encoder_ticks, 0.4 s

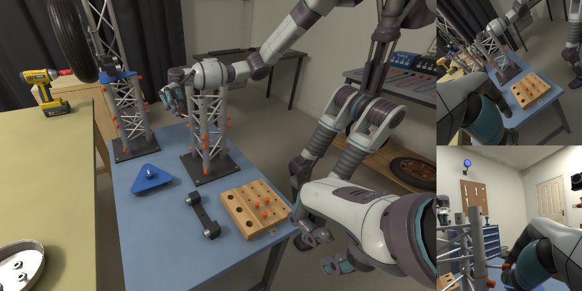R joints 31 30 -10 76 110 -68 -43, 684 -215 903, -10 80 -59, 73 46 50, 0, tips 21 44 153, 24 71 155, 9 56 79. L joints 92 71 -96 88 126 -67 -86, 601 440 974, 0 0 -100, 0 100 0, 11, tips 22 -36 154, 24 -80 155, 8 -54 93. Torso joints 546. Base. Camera 797 528 1283, -29 -75 -60, -93 36 -1
2404,2392,1933,2917,3297,1277,1557,0,21,44,153,24,71,155,9,56,79,3092,2855,954,3053,3477,1289,1073,11,22,-36,154,24,-80,155,8,-54,93,546,0,0,2048

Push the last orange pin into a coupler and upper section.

2401,2390,1932,2923,3295,1281,1559,0,24,54,150,26,61,152,9,56,79,3092,2855,954,3053,3477,1289,1073,11,22,-36,153,23,-79,155,9,-54,93,546,0,0,2048
